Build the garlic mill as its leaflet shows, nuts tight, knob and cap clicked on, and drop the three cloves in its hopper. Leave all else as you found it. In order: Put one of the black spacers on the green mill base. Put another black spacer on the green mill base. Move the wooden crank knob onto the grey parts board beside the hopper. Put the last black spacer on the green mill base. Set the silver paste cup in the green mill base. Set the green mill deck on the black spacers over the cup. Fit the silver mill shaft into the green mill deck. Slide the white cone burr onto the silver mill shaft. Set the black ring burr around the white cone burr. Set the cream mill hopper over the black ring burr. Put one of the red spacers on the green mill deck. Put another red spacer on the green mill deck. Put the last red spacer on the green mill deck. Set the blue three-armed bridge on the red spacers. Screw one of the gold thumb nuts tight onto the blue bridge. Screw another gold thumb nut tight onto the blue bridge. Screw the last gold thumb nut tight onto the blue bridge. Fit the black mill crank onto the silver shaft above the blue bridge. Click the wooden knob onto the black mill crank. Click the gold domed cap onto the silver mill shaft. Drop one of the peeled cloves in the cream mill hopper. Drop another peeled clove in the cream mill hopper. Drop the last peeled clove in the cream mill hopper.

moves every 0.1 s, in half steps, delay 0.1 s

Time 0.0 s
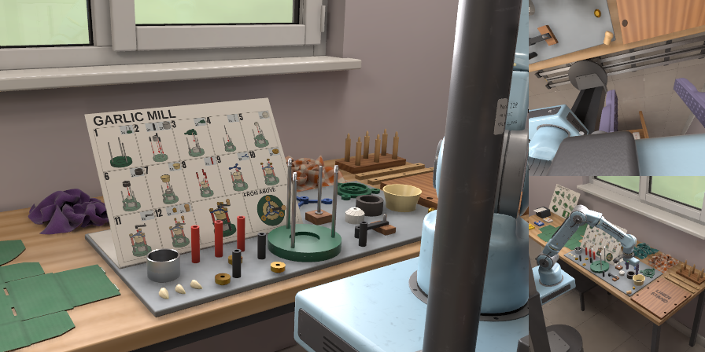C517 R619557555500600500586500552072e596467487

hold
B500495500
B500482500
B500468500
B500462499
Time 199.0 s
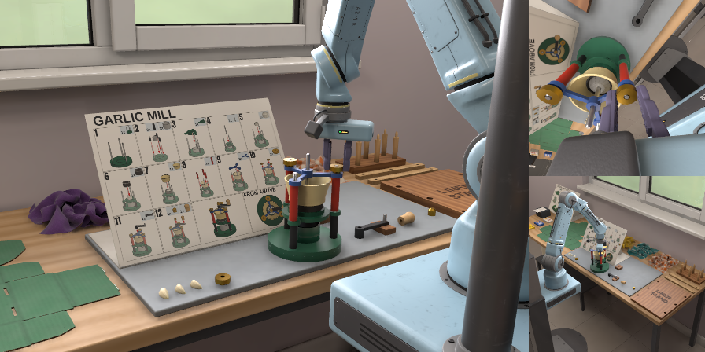C517 R532576526500600501593500462025e544462475

R508502508500614500500
R510502506500612500500
R511502504500616500500
R513502503500616500500
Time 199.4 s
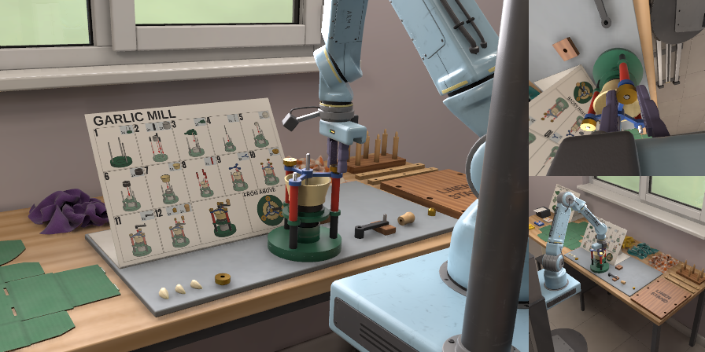C517 R534576528500600501532500405025e536465473

R512502499500616500500
R512502497500604500510
R508502498500566500500
R502502500500522500500
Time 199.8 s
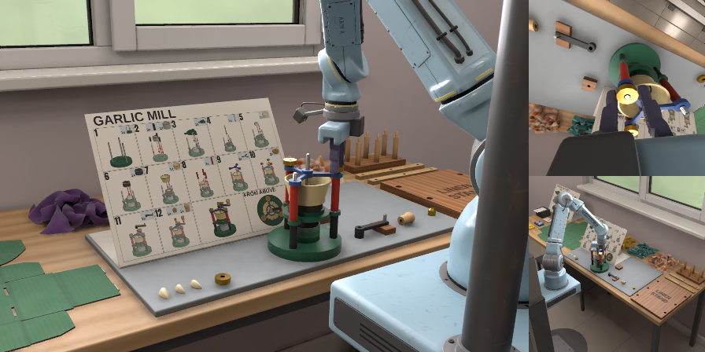C517 R537576528500600500455500411032e527469469

hold
R500500500
hold
R500500500500498500500
R501500504500490500500
R500500508500474500500
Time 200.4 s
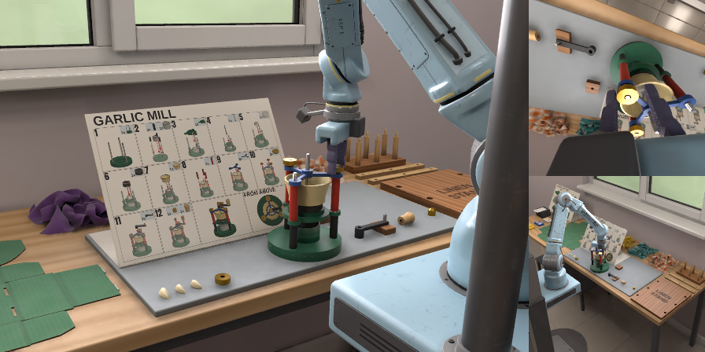C517 R537576528500600500452500413036e526470469

R493500508500440500500
R489500505500406500500
R486500501500392500500
R483500498500390500500
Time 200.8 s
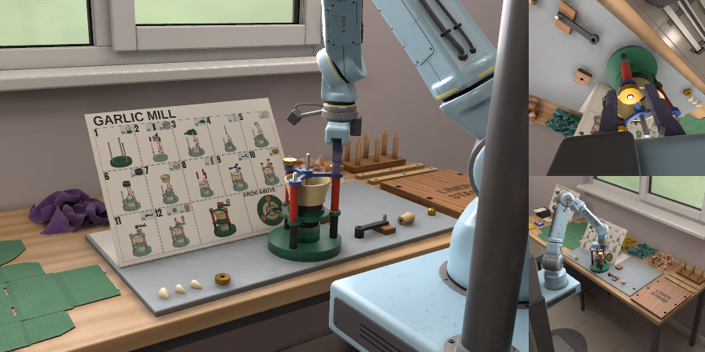C517 R536576529500600500492500400036e531468471

R482500494500390500500
R486498491500392500500
R490498490500392500500
R491500488500392500500
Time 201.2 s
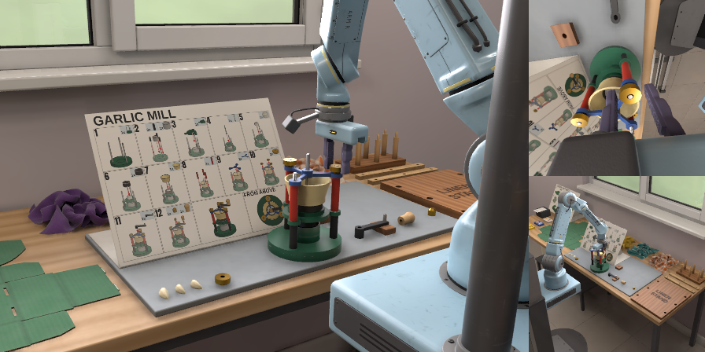C517 R532576528500600501569500427036e539464474

R495500485500392500500
R496500482500390500500
R500500484500390500500
R503500485500390500500
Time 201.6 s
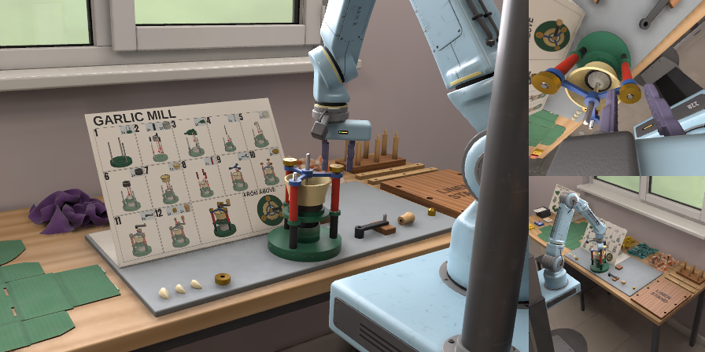C517 R531576525499600501600501500036e547461477

R507500486500392500500
R509500486500390500500
R512500489500390500500
R514500491500392500500e528496506
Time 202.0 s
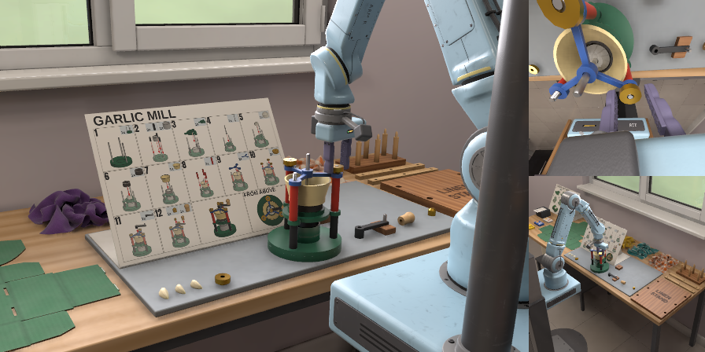C517 R532576522499600500568500574036e555460479

R517500494500390500500e528496508
R516500497500390500500
R515500503500392500500
R515500505500392500500
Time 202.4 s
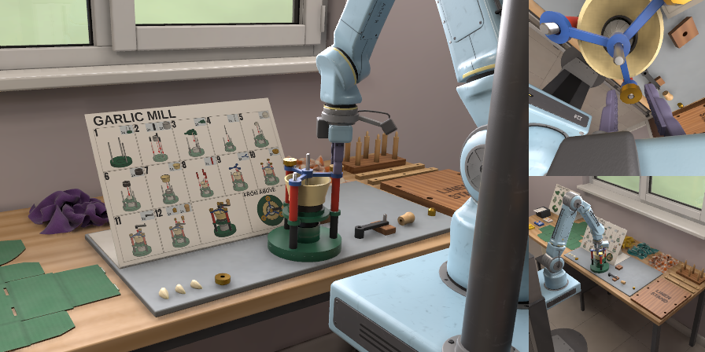C517 R535576521500600500491500600036e561459482

R514500507500392502500
R512500510500392502500
R509500514500390500500
R507500515500396500500
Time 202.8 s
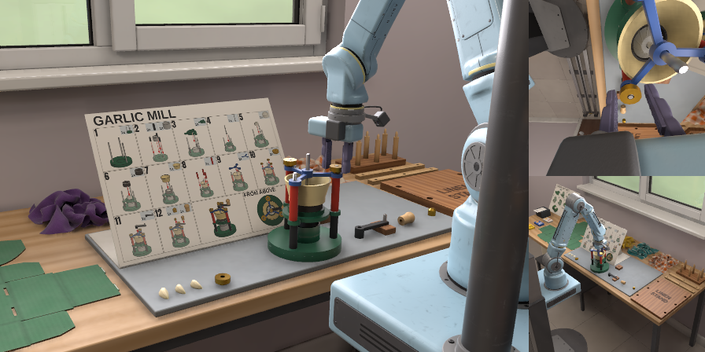C517 R538576522500600500421500562036e569459486

R500500510500426500500
R495500505500460500483
R495500503500484500500
hold
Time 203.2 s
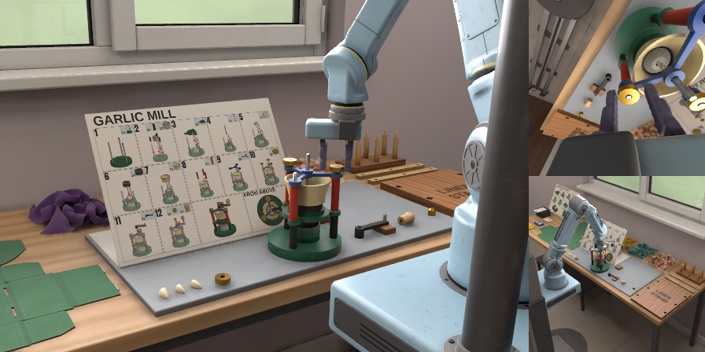C517 R539576524500600500400500510034e573461489

hold
hold
hold
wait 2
R497500497500546500500
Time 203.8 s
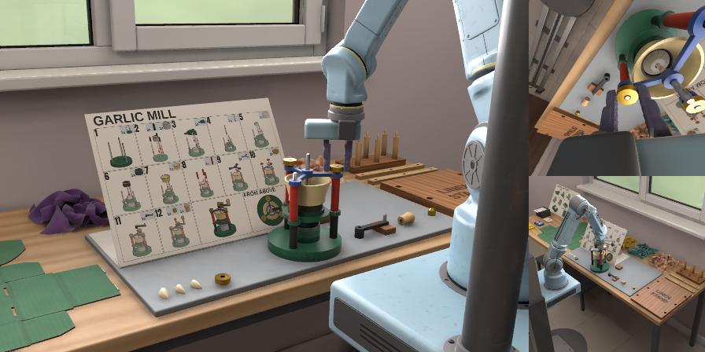C517 R538576524500600500400500507027e573461490

R496500491500590500500
R494500491500608500500
R492502492500610500500
R490502494500610500500
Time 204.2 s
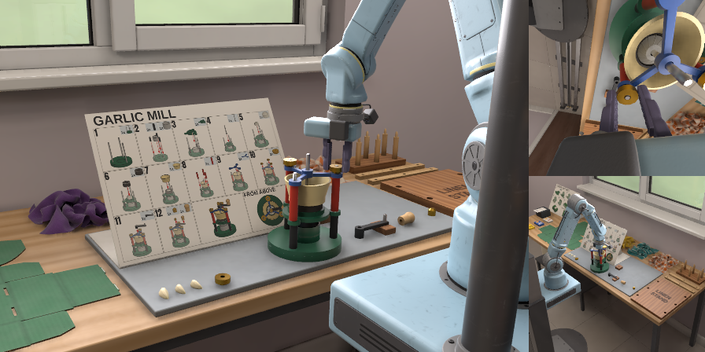C517 R538576523500600500417500556027e569460487

R490502494500608500500
R489502496500608500500
R489502498500610500500
R490502500500610498500
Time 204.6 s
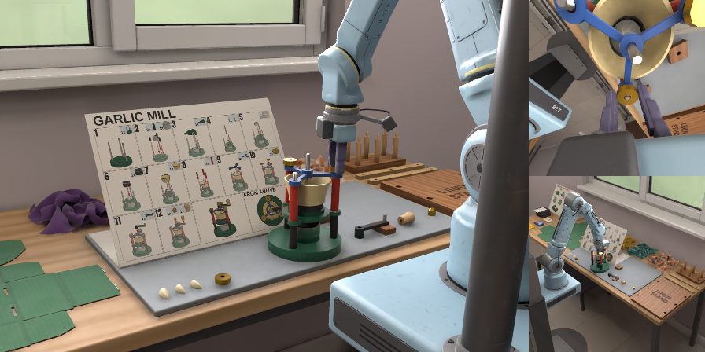C517 R535576522499600500484500599027e563459483

R490502502500608498500
R491502504500608500500e460504484
R493502506500608500500
R495502507498608498500
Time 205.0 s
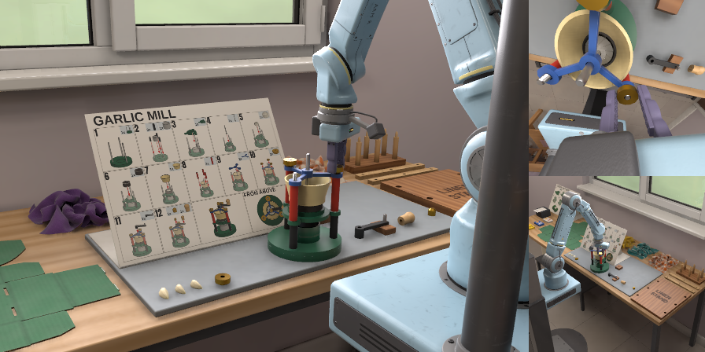C517 R533576523499600501561500579027e555459480

R496502509498608498500
R498502509500608500500
R500502510500608500500
R502502510498608500500
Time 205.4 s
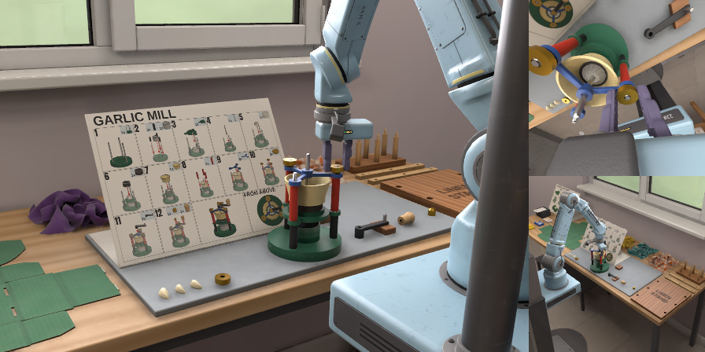C517 R532576525500600501599500510027e548461477

R504502509498606500500
R506502507500596500500
R505502505500586500500
R507502503500582500500
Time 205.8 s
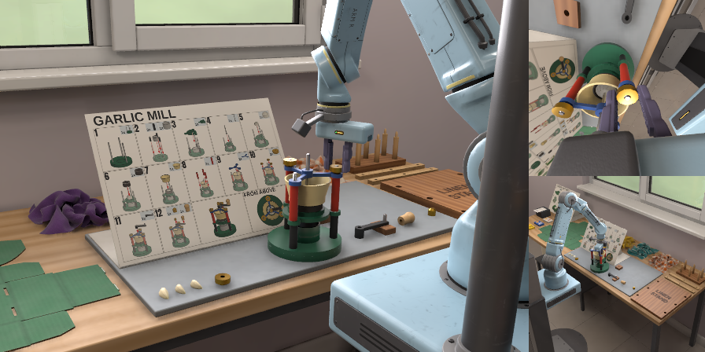C517 R533576527500600501579500438027e541463475

R507502503500580500500
R509502504500580500500
R509502504500580500490
R511502502500582500500
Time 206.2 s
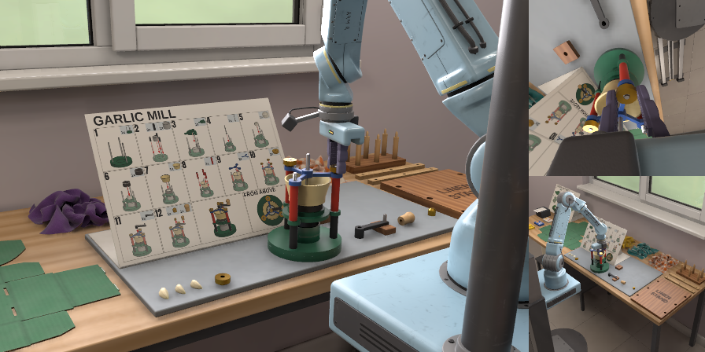C517 R534576528500600500530500405025e535465472

R500500500500496500500
hold
hold
hold
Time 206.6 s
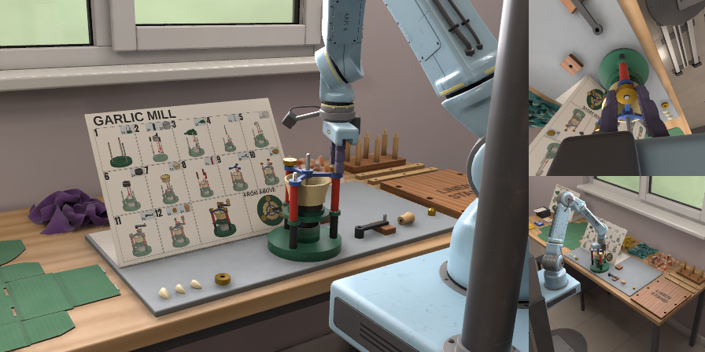C517 R535576528500600500515500401025e534466472

hold
R502500502500516500500
R504500501500536500500
R504500501500548500500
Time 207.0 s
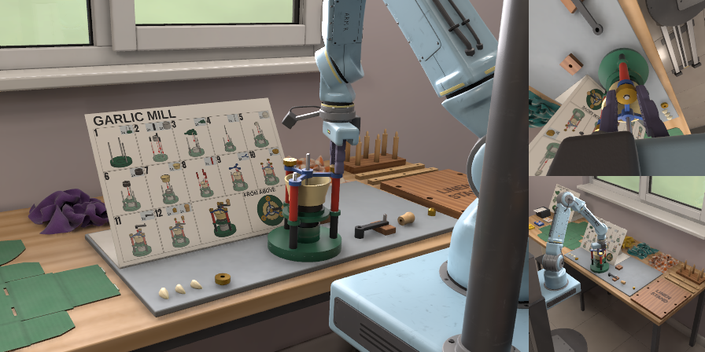C517 R535576528500600500512500401025e534466472

R504500501500548500500
R504500501500538500500
R504500499500526500500
R502500500500522500500
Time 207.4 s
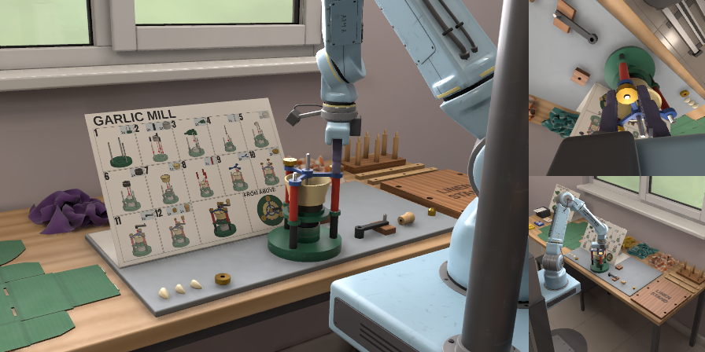C517 R536576528500600500482500402026e530468471

R502500500500520500500
R502500500500518500500
R502500500500518500500
R502500500500518500500
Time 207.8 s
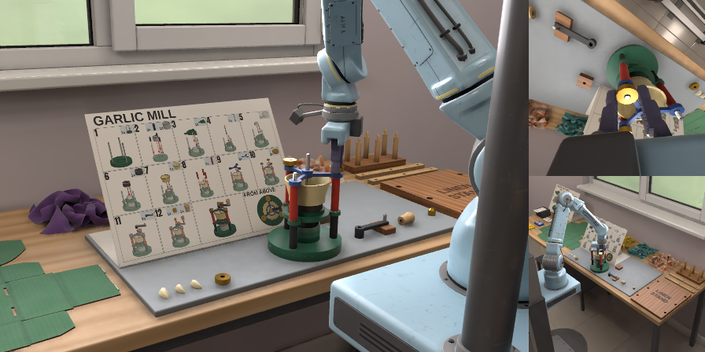C517 R536576528500600500470500405027e529469470

R502500500500518500500
R502500500500518500500
R502500500500516500500
R500500500500516500500
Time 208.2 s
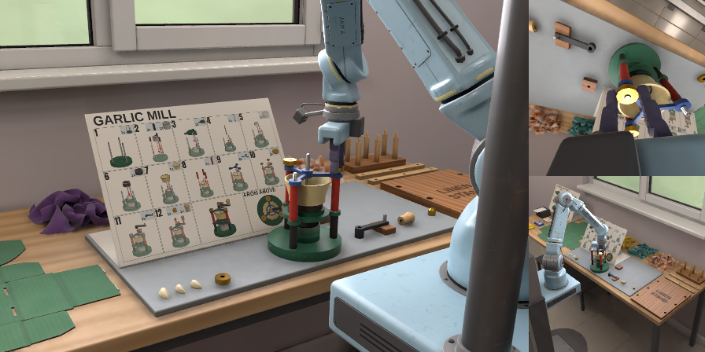C517 R536576528500600500458500409027e527469469

R500500500500516500500
hold
R500500500500504500500
hold
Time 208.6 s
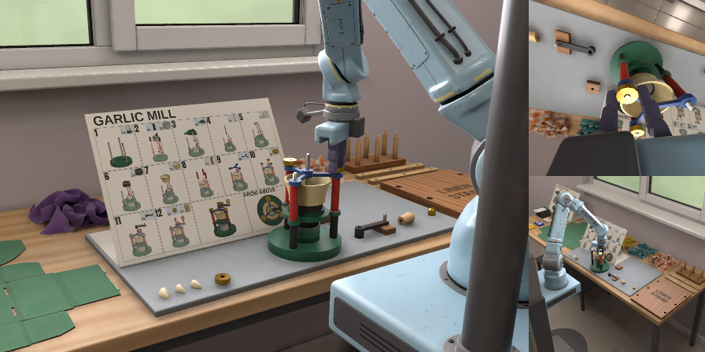C517 R537576528500600500450500413027e526470469

hold
R500500500500502500510
hold
hold
hold
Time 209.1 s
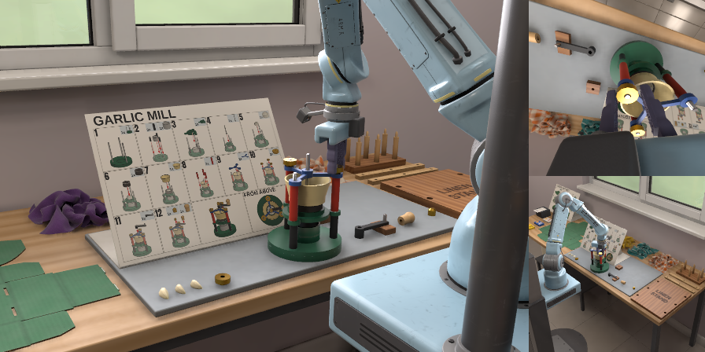C517 R537576528500600500449500414035e526470469

hold
hold
R503480503
R506458507500496500503
R503444505500474500500
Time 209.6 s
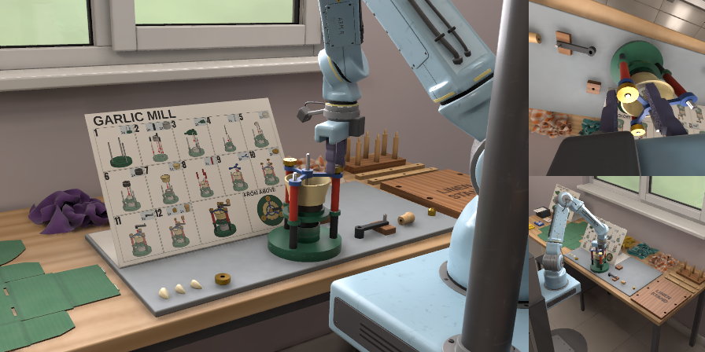C517 R537575528500600500449500414037e527469468

R497442503500452500500
R486458493500440500500
R473480479500436500500
R463500469500438500500
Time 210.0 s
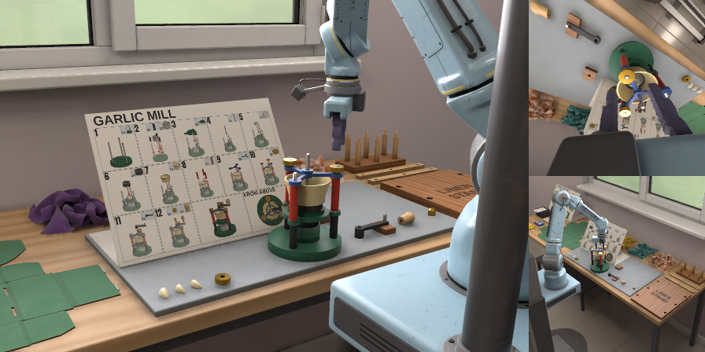C517 R536564528500600500477500403040e535463464

R458510460500436500500
R458514458500436500500
R458516458500436500500
R458514460500438500500
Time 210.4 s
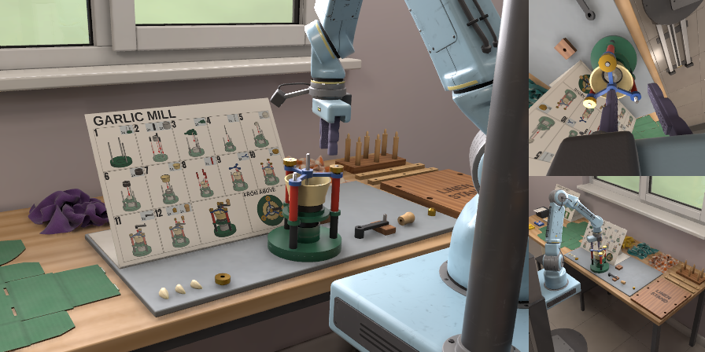C517 R527565520500600500525500403040e539460460

R458514458500438500500
R456516459500436500500
R456516459500436500500
R456514459500436500500
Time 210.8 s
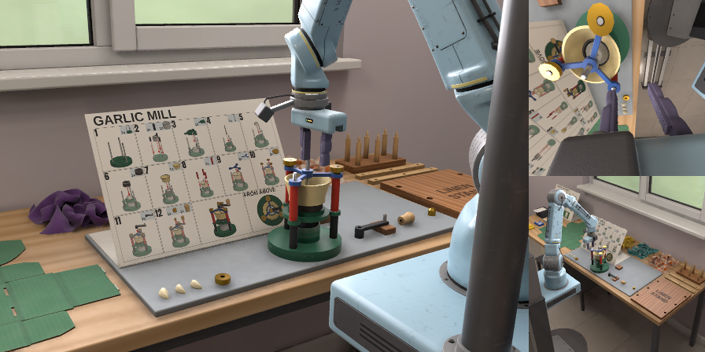C517 R518568512500600501567500426040e539459458

R458514458498436500500
R458516458498436500500
R458514460500438500500
R456514459500436500500
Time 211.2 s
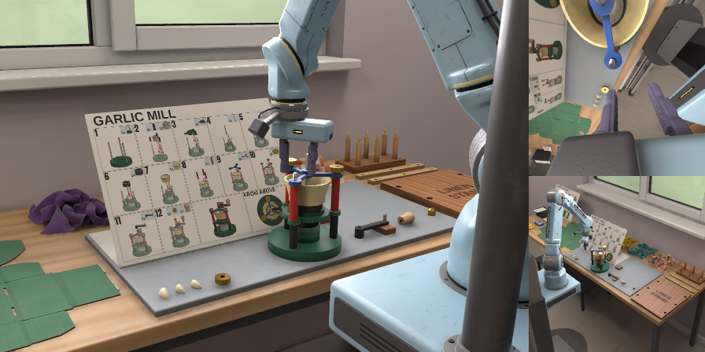C517 R509572502500600500594500466040e538459458

R456516459500436500500
R458516460500436500500
R456514459500434500500
R458514458500438500500
